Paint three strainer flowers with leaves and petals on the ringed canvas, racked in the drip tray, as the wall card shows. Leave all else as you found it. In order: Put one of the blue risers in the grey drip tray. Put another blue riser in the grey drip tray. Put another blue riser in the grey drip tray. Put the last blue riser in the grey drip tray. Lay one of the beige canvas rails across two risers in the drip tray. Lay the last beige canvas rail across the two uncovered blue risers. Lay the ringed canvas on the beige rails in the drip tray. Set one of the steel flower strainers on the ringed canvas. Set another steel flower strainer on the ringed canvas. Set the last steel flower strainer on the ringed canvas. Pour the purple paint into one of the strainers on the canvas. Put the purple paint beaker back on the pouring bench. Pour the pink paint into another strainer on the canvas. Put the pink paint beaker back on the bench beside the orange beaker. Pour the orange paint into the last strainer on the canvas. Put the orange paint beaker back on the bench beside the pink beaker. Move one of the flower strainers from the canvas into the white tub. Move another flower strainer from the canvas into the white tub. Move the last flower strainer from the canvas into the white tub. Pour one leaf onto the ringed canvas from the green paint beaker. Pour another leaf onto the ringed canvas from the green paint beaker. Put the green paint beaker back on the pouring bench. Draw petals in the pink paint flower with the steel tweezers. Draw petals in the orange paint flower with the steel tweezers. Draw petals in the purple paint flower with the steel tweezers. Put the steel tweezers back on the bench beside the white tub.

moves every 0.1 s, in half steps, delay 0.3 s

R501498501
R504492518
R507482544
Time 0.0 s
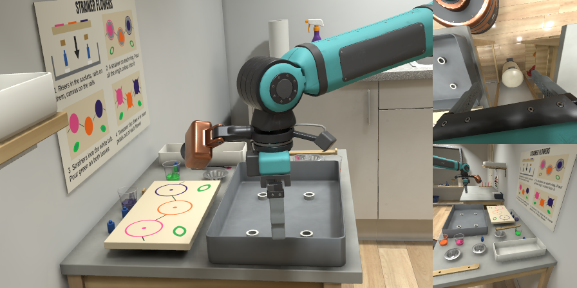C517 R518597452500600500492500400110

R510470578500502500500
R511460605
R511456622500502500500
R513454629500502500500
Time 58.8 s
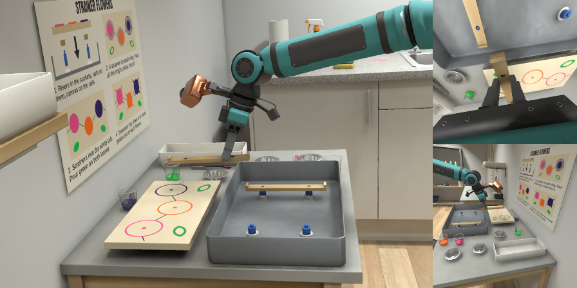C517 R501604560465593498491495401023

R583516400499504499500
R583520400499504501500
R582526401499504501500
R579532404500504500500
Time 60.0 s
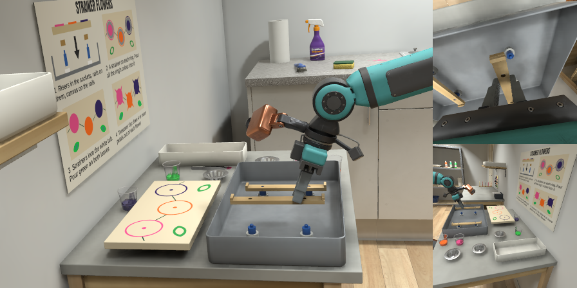C517 R535618518464593501484495401023

hold
R503498500
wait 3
R500504489500502500500
R500510477500504500500
R497514469
R497516469499504501500
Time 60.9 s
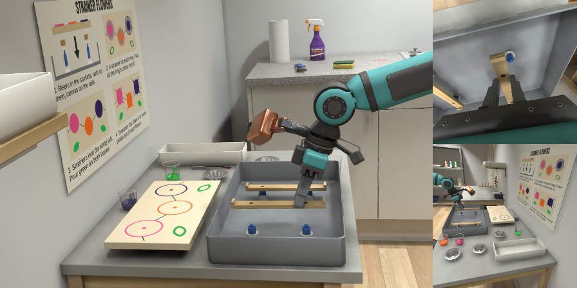C517 R535619518465593501484495401023

R500518477
R501520487
R501522496
R500520500
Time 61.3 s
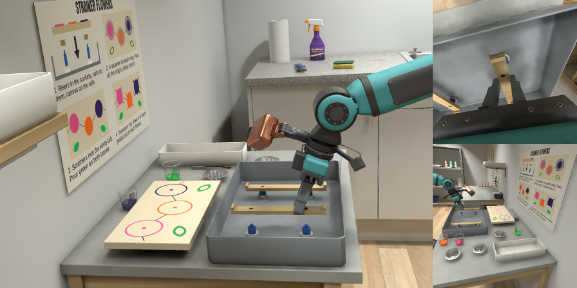C517 R535621513464593501482495402023

R501520501
R503518500
R503516500
R503512500
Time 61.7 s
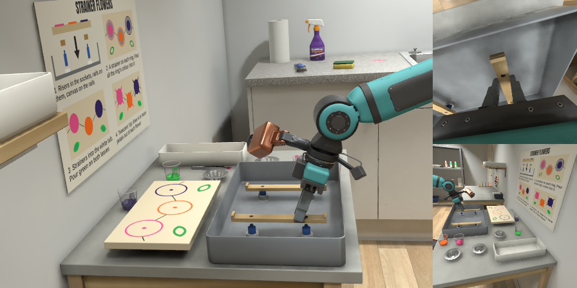C517 R534625512464593501482494402023

hold
hold
hold
R500500500501500499517
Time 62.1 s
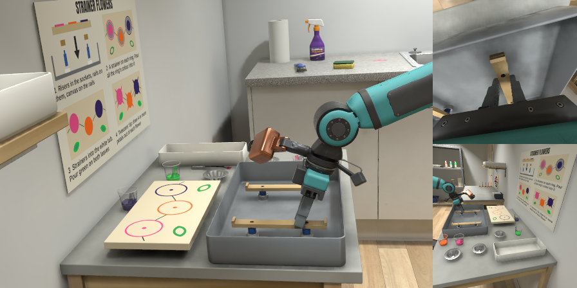C517 R535628512464593501482494402023

hold
hold
R503498500
hold
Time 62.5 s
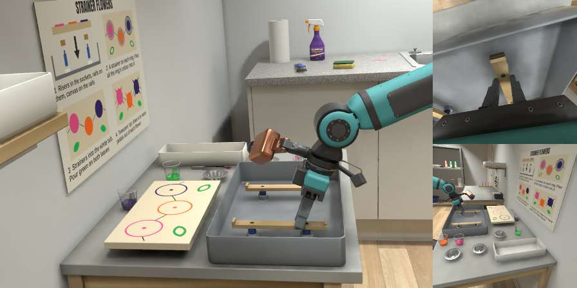C517 R535629512465594501482494402035

hold
hold
hold
hold
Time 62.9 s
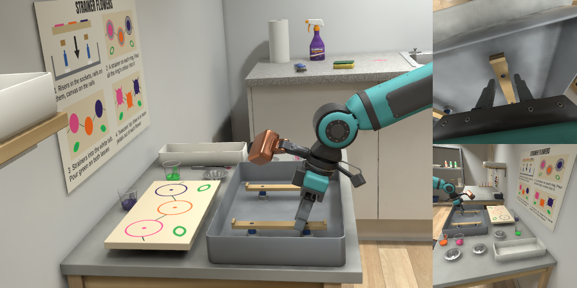C517 R535629512465594502482495402040

hold
R501496501
hold
hold
R503498500
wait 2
R494476497503500500500
R482454493508502497500
R455442483524504493500
R429446475538506487500
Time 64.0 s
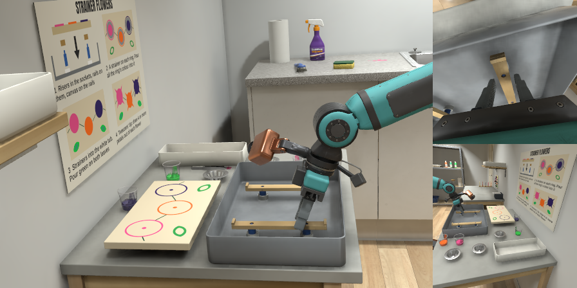C517 R535628512465594502482495402040

R404450466551506483500
R392452463558506482500
R387454460561508482500
R388458459561508482500
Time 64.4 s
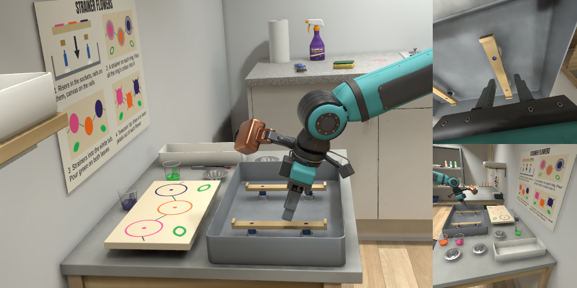C517 R524619509471594521479515403040

R387462458561508482500
R387468458562508480497
R384478458564508479500
R384486458564510479500
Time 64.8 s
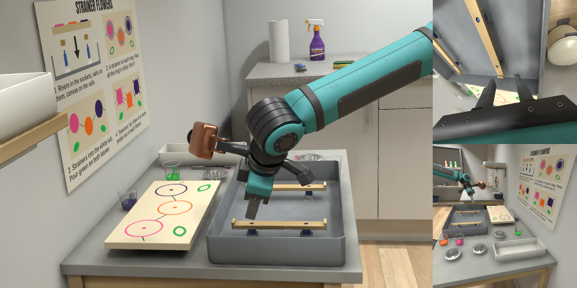C517 R504611502483583554479550416040

R384494455564508479500
R384502455564508479500
R385508453564508479500
R387516455562508480500
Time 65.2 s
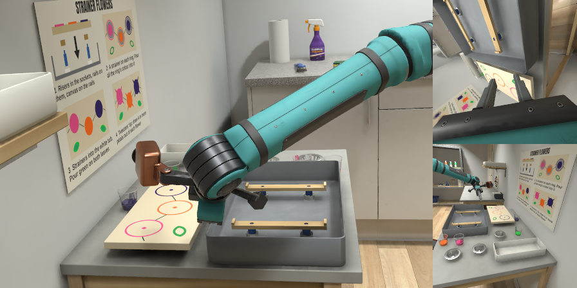C517 R484608494495559581483579442037

R390528460561508482500
R395540469558508482500
R417562496548508483500
R442578524535506487500
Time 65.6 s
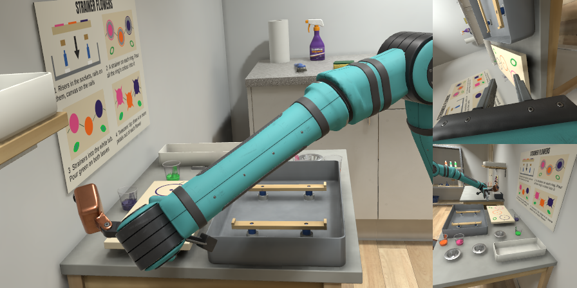C517 R464611485504526597492596475037

R473576544521504493500
R492562545
R501536530
hold
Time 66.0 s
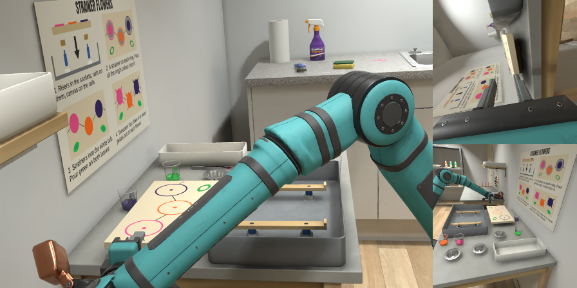C517 R452623487509502600499600499037

hold
hold
hold
hold
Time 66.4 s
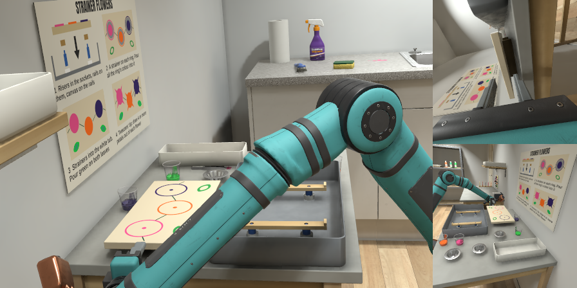C517 R451628490510500600499600500037

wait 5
R503496523499498499500
R503496542
R504496561
R504496561
R506498557
R506498548
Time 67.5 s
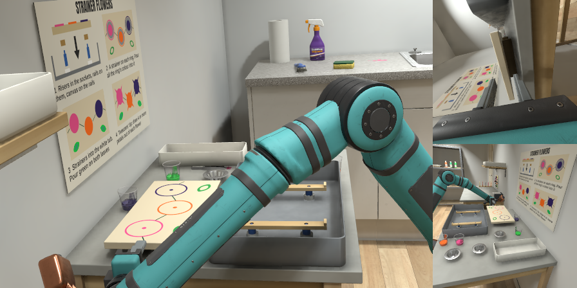C517 R452627494509501600500600499037

R506496531500500500500
R503496517
hold
R501498501
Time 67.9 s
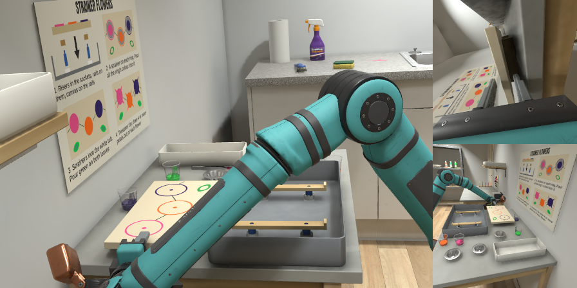C517 R452628503509501600500600499037

R501498501500500500463
hold
hold
hold
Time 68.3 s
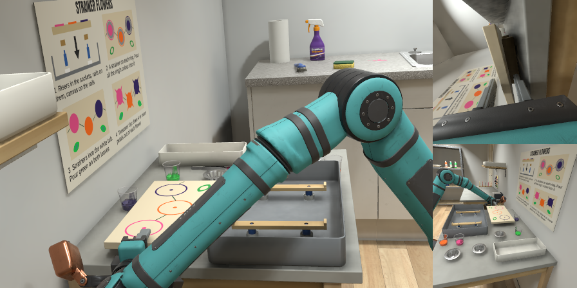C517 R452627505509500600500600500035

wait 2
R504470501
R511444500
R533420501
R557416500
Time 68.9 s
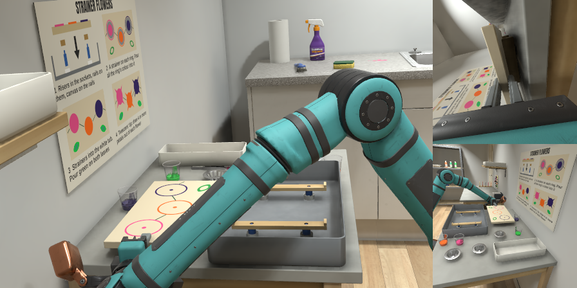C517 R452628505509500600500600500016

R583432501500500500500
R603454501
R615474501
R617482501500500500500
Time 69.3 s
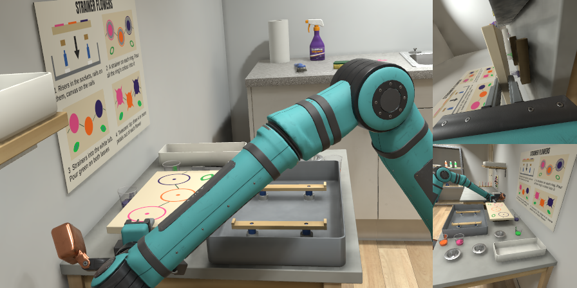C517 R458616504509502600500600498016

R617484501497500500500
R617484501
R619484503497502500500
R619484500499502501500
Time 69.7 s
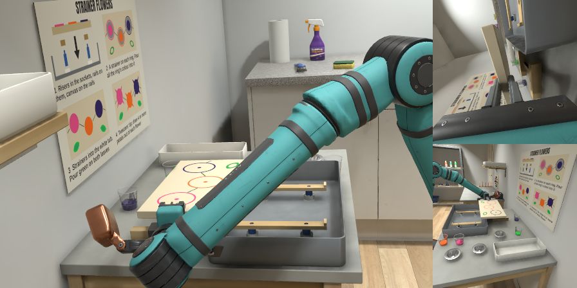C517 R475611504508503600500600497016

R619484500499500501500
R619484500499500501500
R617486501497500500500
R609492501
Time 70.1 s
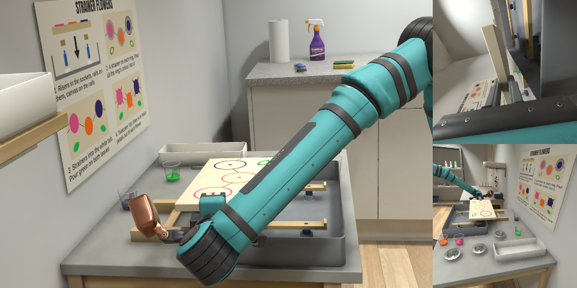C517 R498609504509506599499600494016

R582508503
R551524500
R523524500
R508514500
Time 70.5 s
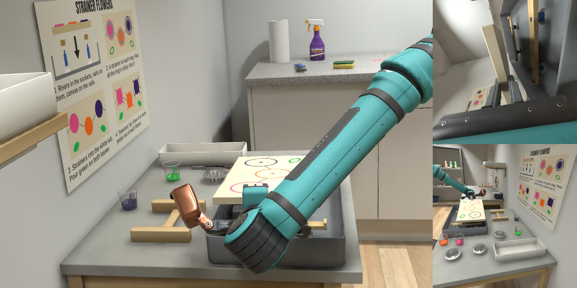C517 R517607504508509599499600491016

hold
hold
hold
hold
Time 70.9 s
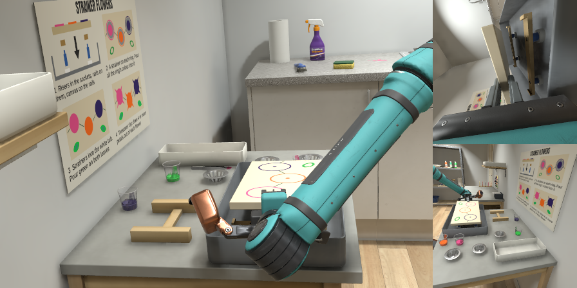C517 R521611504509509599499600491016

hold
R501504501499500501500
R500510500496500501500
R500514497494500503500
R500512497496500501500
R501510499497500503500
R501506501499500501500
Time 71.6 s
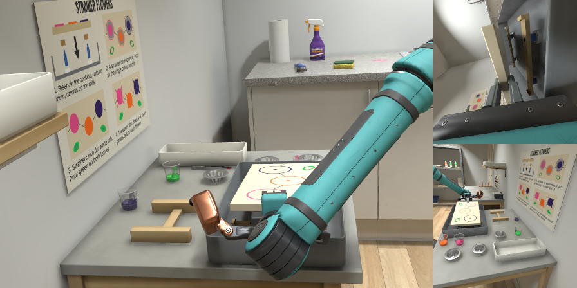C517 R521612504509512599498599489016

R501502501
hold
R501498501500500500500
hold
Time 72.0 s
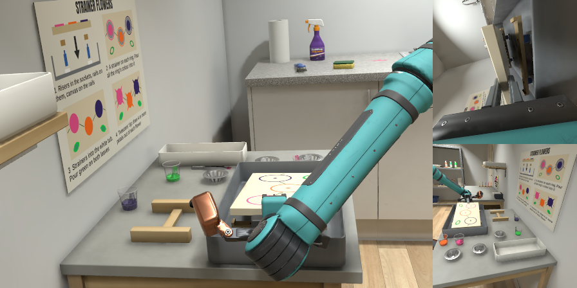C517 R521615503508515599496599485016

hold
hold
R501502501490500501510
R501506501482500504507
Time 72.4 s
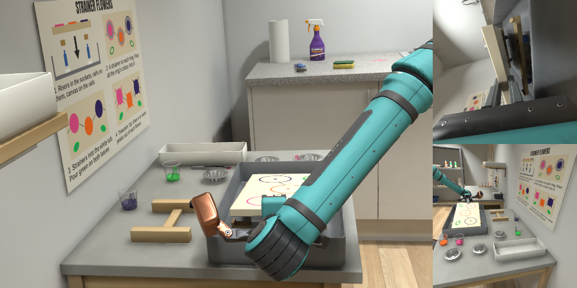C517 R521615503508515599497599485016

R503508503477500506500
R503508503477500506500
R503508503476500504500
R503508503475500506505
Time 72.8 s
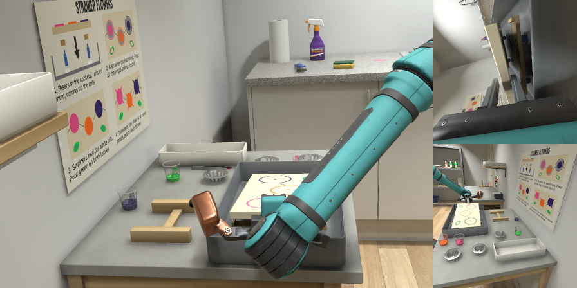C517 R521616503508521597496598479024

R503508503475500506500
R503508503477500506504
R501508501477500506500
R503508503477500506503
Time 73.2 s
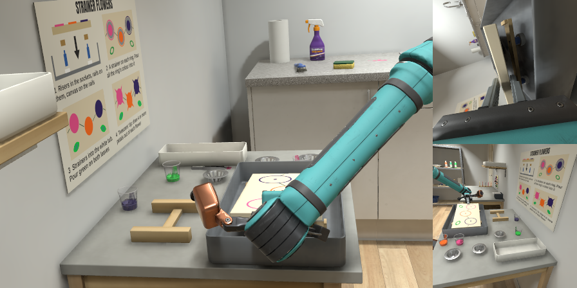C517 R521618504508535593493594466029

R503508503475500506500
R501508504475498506503
R501508504476498504500
R501508504476500504504
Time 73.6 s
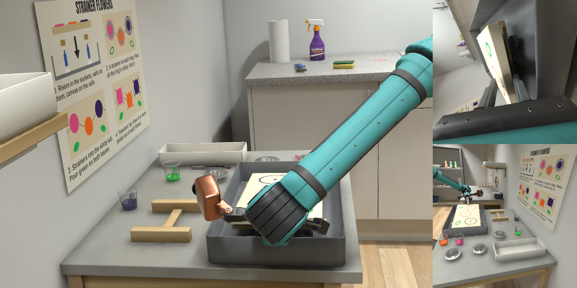C517 R521619504506547588490588453034

R503510506477500506500
R503508506477500506505
R504510507477500506500
R503510506476500504505
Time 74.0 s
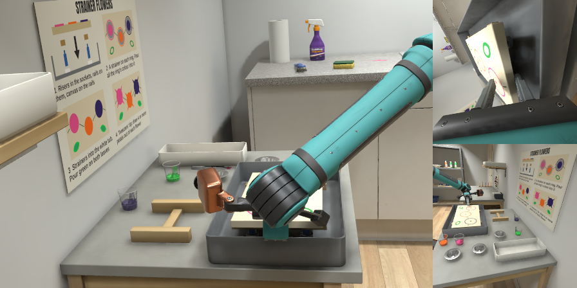C517 R521621504505560580488580441041

R504510507476500504500
R503510508475500506507
R503510508475500506500
R503512511477500506509
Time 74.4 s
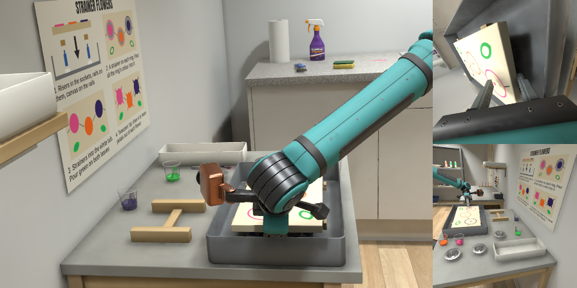C517 R521624505503571571486570430051

R504514513477500506500
R504512513479500504512
R504508510484500504500
R503500508
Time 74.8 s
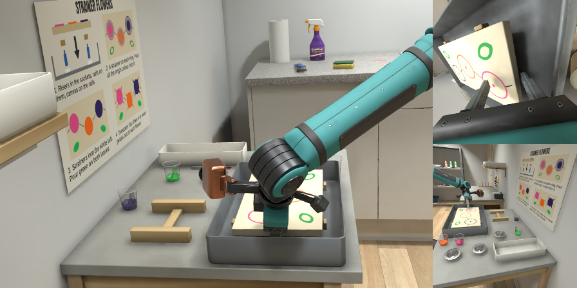C517 R522626507501580560484559421068

hold
hold
hold
R503486492
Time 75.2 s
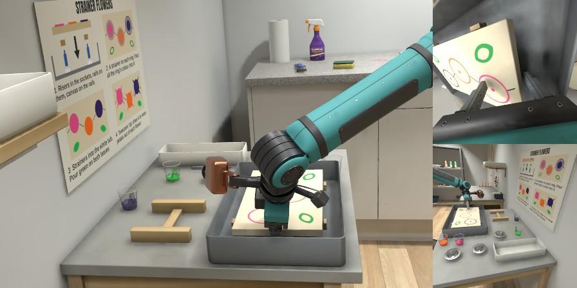C517 R522627509499585553483552417080

R503472483
R503460477
R501458476
R501462479
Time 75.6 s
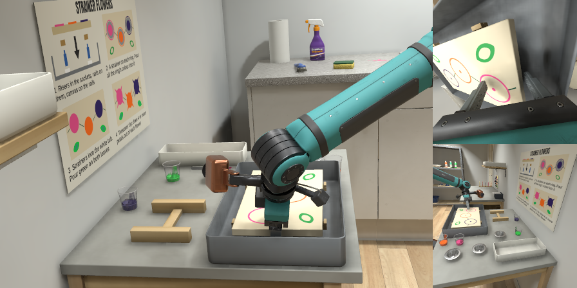C517 R522626507499585553483552417080

R503466480
R501476487
hold
hold
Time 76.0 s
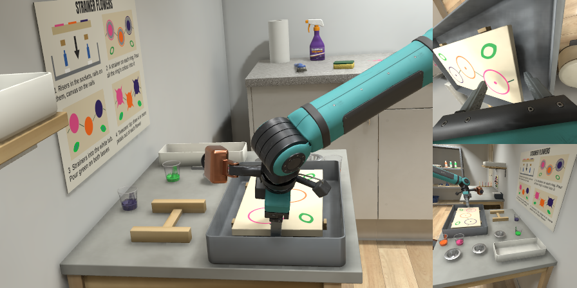C517 R522619503499585553483552416080

hold
R500476511497502500500
R494458525496504501500
R486452559492508503500
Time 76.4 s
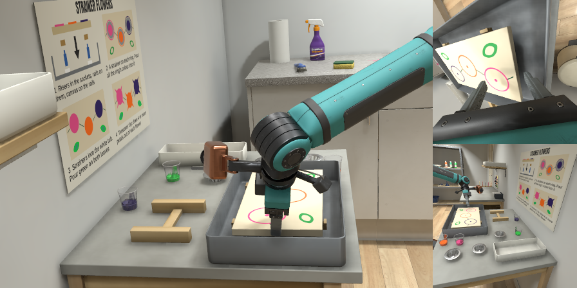C517 R522618503499585553483552417080

R476462589487514504503
R469472613484518504500
R466474622483518506500
R466478624483518506500
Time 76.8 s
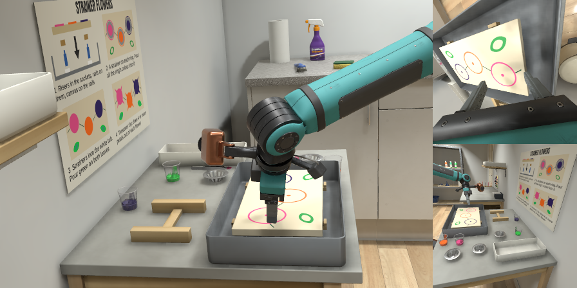C517 R520611511500587549479548415080

R466482627483518506500
R465486626484520507500
R465492626486520506500
R465498626486518506503
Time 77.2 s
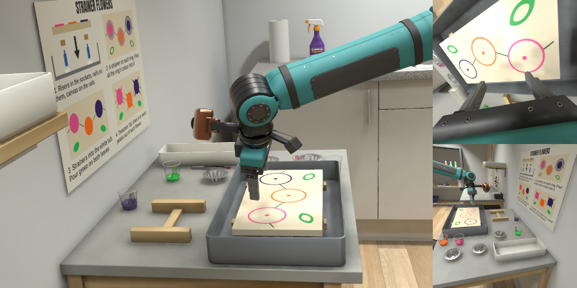C517 R514608532503592539468538413083

R465502626484518504500
R465510626483518506500
R463514624483520506500
R465520623484520507500
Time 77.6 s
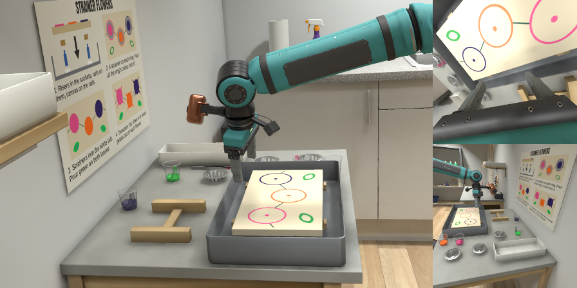C517 R507607554504595529457528414086

R465526623486520506503
R466530622486518506500
R465534620484518504500
R466538619483518506500
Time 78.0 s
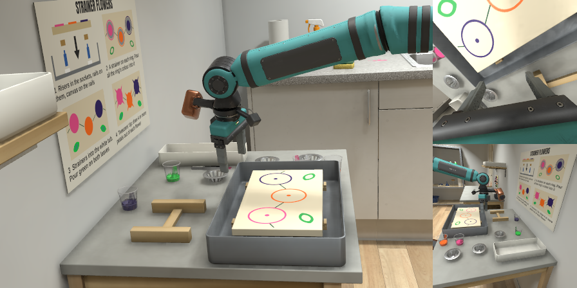C517 R501611575504598519446518418089

R466542616484518504500
R468542612486518506500
R469540605487516504503
R475532588489514506500
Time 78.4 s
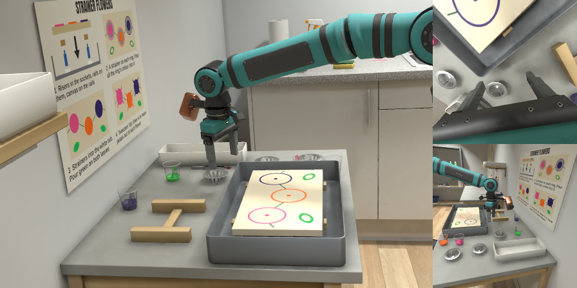C517 R495617596502600508437508423089

R480524565493510504500
R490512535
R497504514499502501500
hold
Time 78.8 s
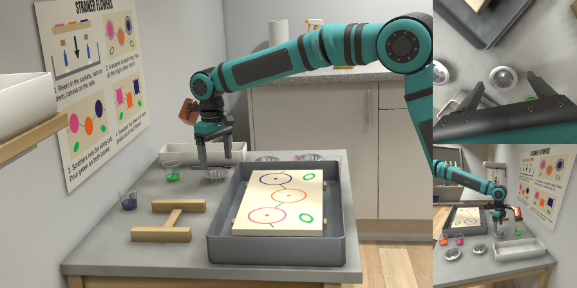C517 R490624613500600500430500429092

hold
hold
hold
hold
